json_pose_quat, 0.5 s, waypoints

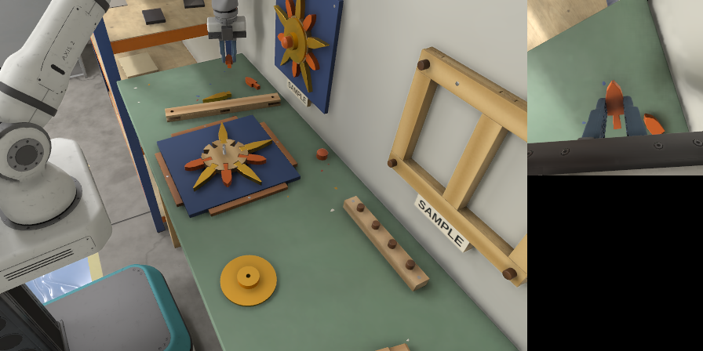R 666 284 55, 0 0 -100, 91 -42 0, 21. Camera 192 -730 639, 36 61 -70, 86 -51 0
{"arm": {"position": [0.666, 0.284, 0.055], "rotation": [0.001, -0.844, -0.537, 0.001], "gripper": 0.021}}

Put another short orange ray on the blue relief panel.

{"arm": {"position": [0.589, 0.104, 0.064], "rotation": [0.001, -0.919, -0.393, 0.002], "gripper": 0.000}}
